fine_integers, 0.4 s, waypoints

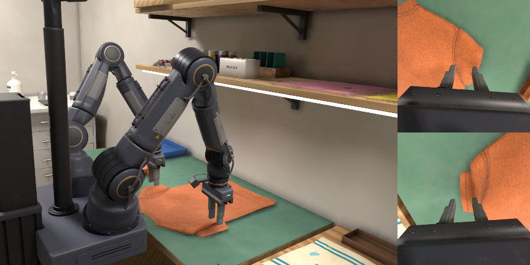R 392 -220 59, 3 4 -100, 6 100 5, 35. L 374 158 62, 3 0 -100, 0 100 0, 35. Base. Camera -308 -1040 615, 58 78 -24, 80 -59 4
39171,-21998,5936,967,31059,711,3466,37360,15817,6248,75,31096,-65,3501,0,0,0

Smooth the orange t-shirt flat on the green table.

39335,-21602,1692,975,31340,653,3466,37379,15524,2263,75,31409,10,3501,14,0,0
